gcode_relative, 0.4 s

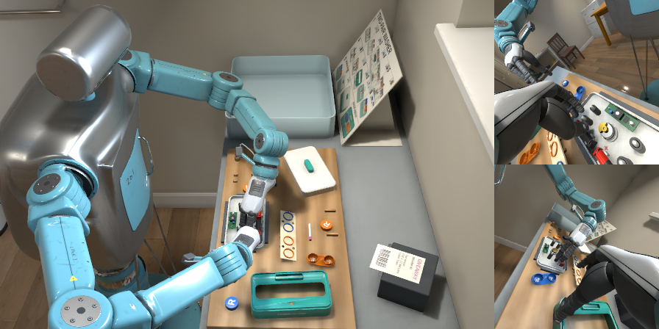R 427 -193 127, -2 23 -97, 40 89 21, 65, tips 15 -9 124, 15 99 126, 6 43 75. L 431 -45 68, -6 -4 -100, 26 96 -5, 19, tips 15 -30 124, 24 -64 126, 7 -64 125. Base. Camera 513 -891 1067, -7 73 -68, 100 5 -5

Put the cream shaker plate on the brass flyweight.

T1 G91 G1 X30.6 Y39.1 Z-11.2 A-3.1 B3.2 C6.7 S45.3
T1 M100 (thumb) 0.0 5.4 0.5
T1 M100 (index) 0.1 -14.2 -12.7
T2 G91 G1 X-2.6 Y75.7 Z30.7 A-3.2 B0.3 C12.6 S18.8
